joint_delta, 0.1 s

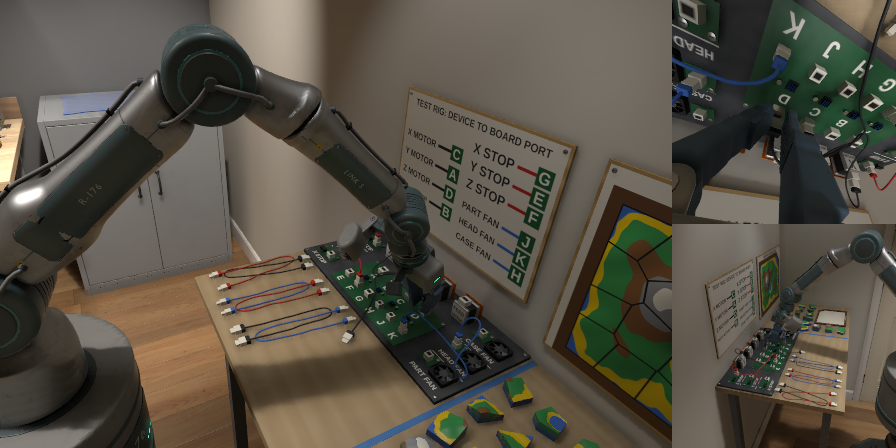R joints -14 41 93 23 28 -39, 681 205 52, 28 26 -92, -56 82 6, 15. Torso joints 159. Base. Camera 431 -500 628, 9 87 -49, 100 -8 5

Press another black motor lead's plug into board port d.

R500503500503496497485 B500500500
